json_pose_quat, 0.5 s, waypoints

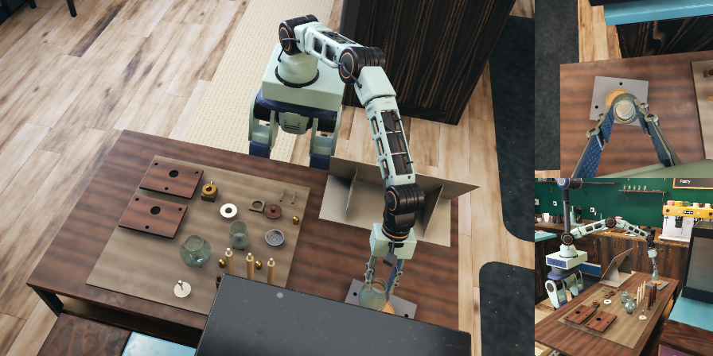R 676 360 962, 28 3 -96, 17 -98 2, 43. Base. Camera 1266 191 2060, -61 -14 -78, -24 97 1
{"arm": {"position": [0.676, 0.360, 0.962], "rotation": [0.002, -0.986, -0.087, -0.141], "gripper": 0.043}, "base": [0.000, 0.000, 0.000]}

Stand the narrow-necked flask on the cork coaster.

{"arm": {"position": [0.691, 0.383, 0.940], "rotation": [0.008, -0.985, -0.091, -0.147], "gripper": 0.033}}
